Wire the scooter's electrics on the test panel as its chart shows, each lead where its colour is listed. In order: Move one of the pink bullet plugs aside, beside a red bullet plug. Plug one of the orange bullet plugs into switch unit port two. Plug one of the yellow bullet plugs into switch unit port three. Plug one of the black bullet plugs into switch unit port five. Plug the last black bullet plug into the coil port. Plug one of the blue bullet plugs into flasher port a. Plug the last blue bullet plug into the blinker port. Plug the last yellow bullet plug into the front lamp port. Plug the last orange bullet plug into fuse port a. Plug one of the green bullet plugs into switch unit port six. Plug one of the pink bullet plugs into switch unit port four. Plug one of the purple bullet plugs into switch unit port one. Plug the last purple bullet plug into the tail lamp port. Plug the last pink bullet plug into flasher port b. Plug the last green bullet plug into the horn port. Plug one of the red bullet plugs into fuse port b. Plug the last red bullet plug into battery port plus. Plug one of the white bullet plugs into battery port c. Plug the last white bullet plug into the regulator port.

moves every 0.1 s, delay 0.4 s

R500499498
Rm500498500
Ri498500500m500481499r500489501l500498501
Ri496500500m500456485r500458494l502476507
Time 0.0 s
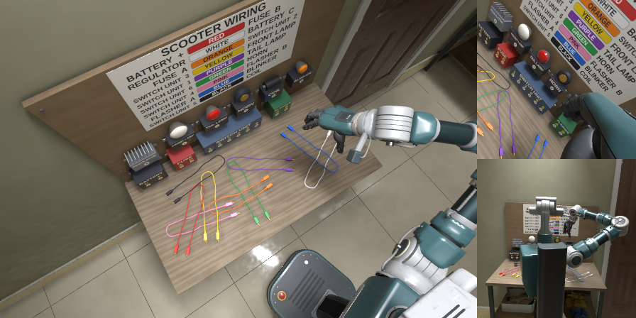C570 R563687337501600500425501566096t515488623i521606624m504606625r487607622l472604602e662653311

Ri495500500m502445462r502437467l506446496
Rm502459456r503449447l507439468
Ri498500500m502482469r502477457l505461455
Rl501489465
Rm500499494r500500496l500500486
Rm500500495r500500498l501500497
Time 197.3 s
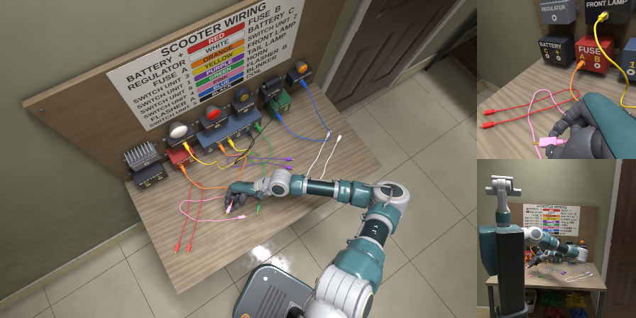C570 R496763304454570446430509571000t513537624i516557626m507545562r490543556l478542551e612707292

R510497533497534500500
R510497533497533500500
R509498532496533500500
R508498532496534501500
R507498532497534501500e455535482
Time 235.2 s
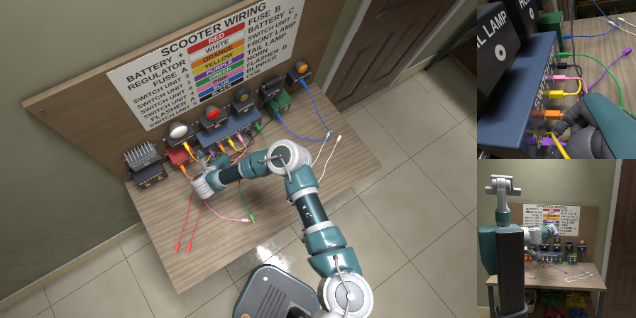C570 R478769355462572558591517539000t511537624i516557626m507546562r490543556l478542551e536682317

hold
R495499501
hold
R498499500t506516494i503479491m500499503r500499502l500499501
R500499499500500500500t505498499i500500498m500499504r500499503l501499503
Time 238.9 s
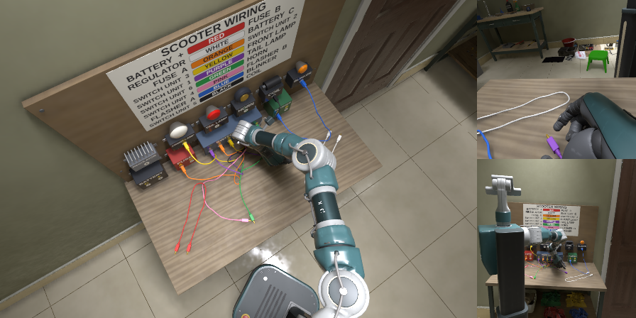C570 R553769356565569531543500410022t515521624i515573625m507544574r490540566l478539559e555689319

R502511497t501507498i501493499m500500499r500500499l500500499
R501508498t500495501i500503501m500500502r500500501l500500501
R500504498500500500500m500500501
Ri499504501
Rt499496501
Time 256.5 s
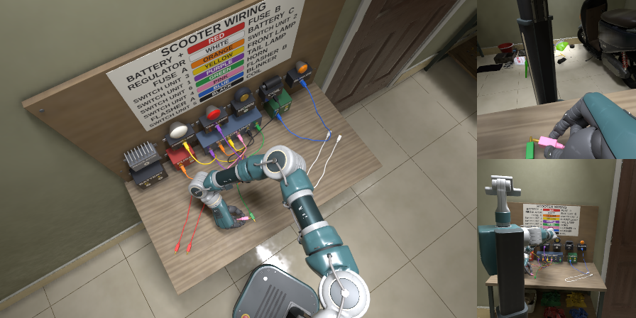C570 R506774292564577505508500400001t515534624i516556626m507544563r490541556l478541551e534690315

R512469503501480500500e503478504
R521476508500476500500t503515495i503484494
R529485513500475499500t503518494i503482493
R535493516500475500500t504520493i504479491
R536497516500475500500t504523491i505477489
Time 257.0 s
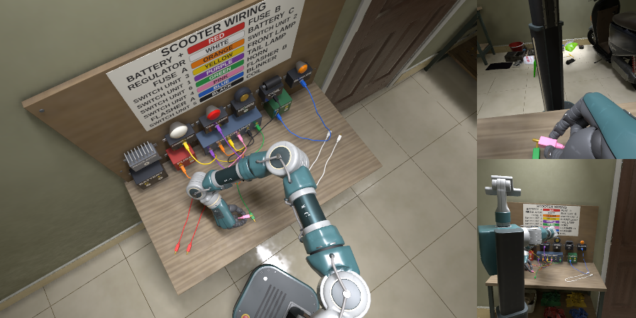C570 R510762294561577518528501404001t515534624i516556626m507546563r490543556l478542551e536683317

R535499516500475500500t504525490i505475488
R534499515501476499500t503526489i505474487
R527499512501481499500
R518499508501487500500t504527489
R509500503500493500500
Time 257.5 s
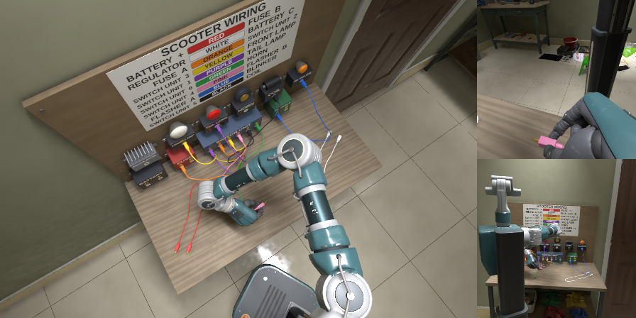C570 R526760303548577542566500425001t516534624i516555625m507546562r490543556l478542551e545678319

Rt503519493i503480492
Rt502512496i501487495
Ri501487495
hold
B499499500
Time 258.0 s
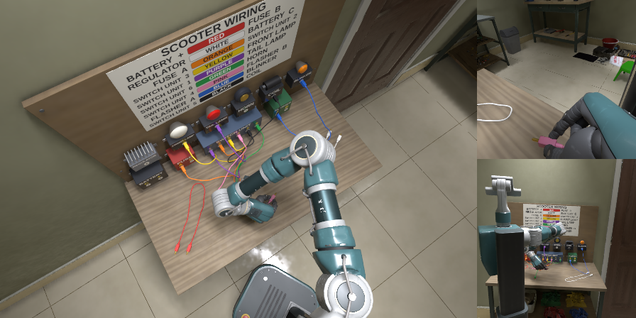C570 R533760307540577550578500437001t516535624i517556626m507546562r490543556l478542551e551677320

B495492500
B489482500
B482470500
B477461500
B473455500
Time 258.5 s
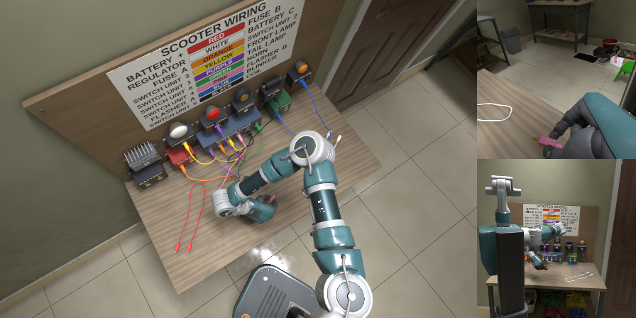C570 R533760307541577550577500437001t516534624i516556626m507545562r490543556l478542551e552677321

B473455500
B475458500
B479465500
B484474501
R499499498 B491486500
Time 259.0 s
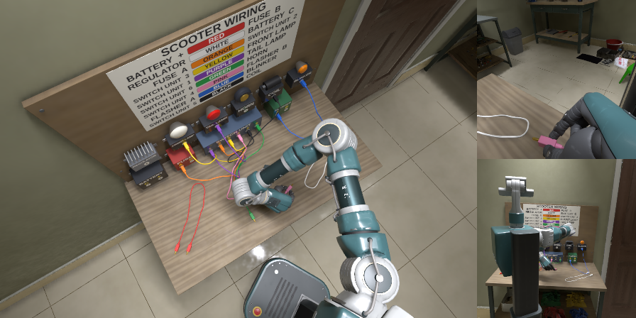C570 R553760319540577549577500437001t516534624i516556626m507545562r490543556l478542551e572677332

hold
hold
hold
hold
hold
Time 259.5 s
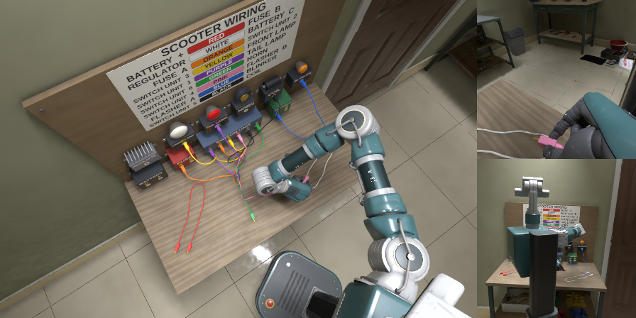C570 R565760325540577549577500437001t516534624i516556626m507546562r490543556l478542551e583677338

hold
hold
hold
R501498511500495500500
R504498525500489500500
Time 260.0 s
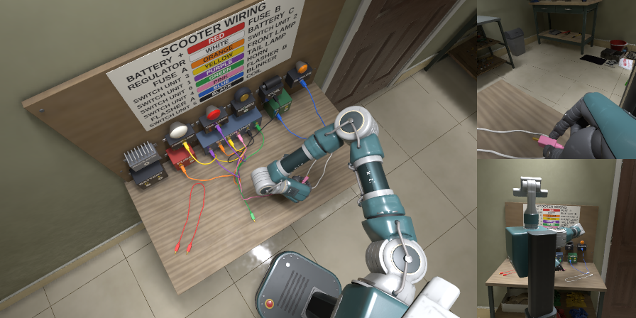C570 R564760325540577549577500437001t516534624i516556626m507545562r490543556l478542551e583677338

R514502540500480500500
R523507548500472501500t502513496i503485494
R527509553500467501500t502516495i503483493
R525509555501466501500t502519494i504480492e553505495
R513508557501466501500t502522492i504478490e552509492
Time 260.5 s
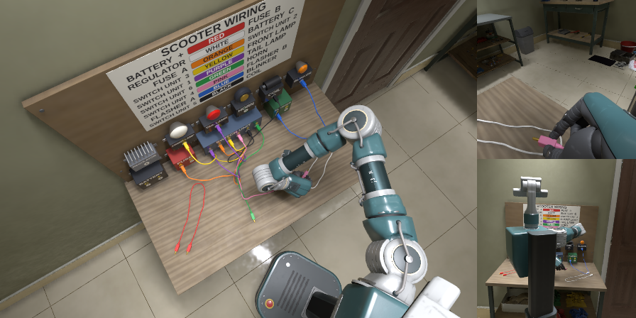C570 R566760334533577554586500449001t516534624i516556626m507546562r490543556l478542551e587676339

R501506559501466500500t502525491i505476489e541506492
R489504561501466500500t502527489i505474487e529504492
R482504560501466500500
R479504559501467500500i505473487
R477505556501469501500
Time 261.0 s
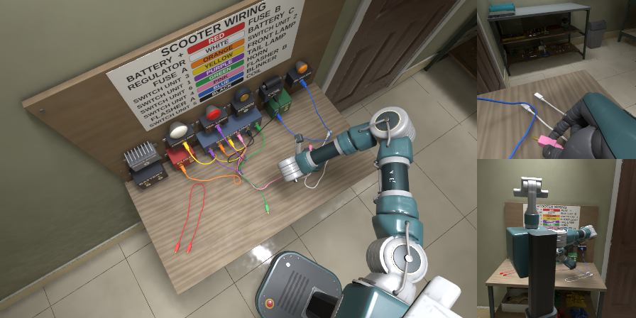C570 R574765364498578562600500503001t517534624i516555626m507545562r490543556l478542551e610678336

R480505544501480501500
R485504529
R490502513500498500500
R496501503500499500500t502523491i504476489
Rt501515495i502484493
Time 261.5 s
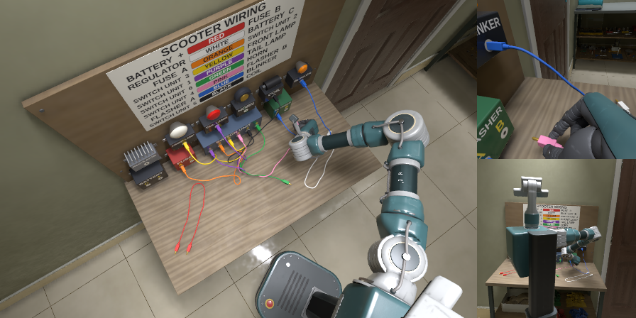C570 R563768392468578554586500551001t517535624i517555626m507545562r490543556l478542551e615678335

Rt501512496i502487495
hold
hold
R499500503500499500500
R498500507501498501500
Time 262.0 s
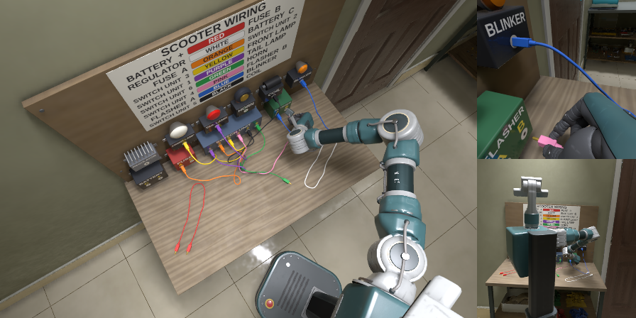C570 R560769396467578553585500553001t517534624i516556626m507545562r490543556l478542551e613679336

R498500508501497501500
R499500505
hold
R500499500
hold
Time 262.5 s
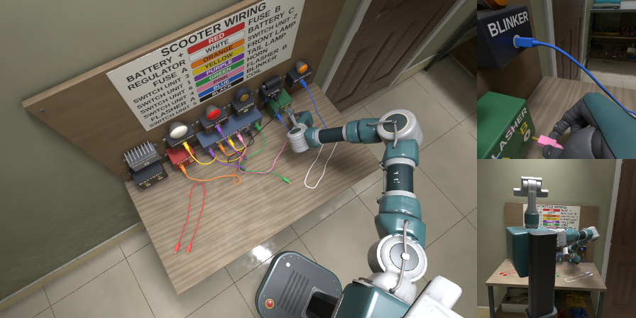C570 R560769398465578553584500555001t517534624i517556626m507545562r490543556l478542551e612679336

hold
R500499499
R499499500
R498499503
R497499504
R498499503
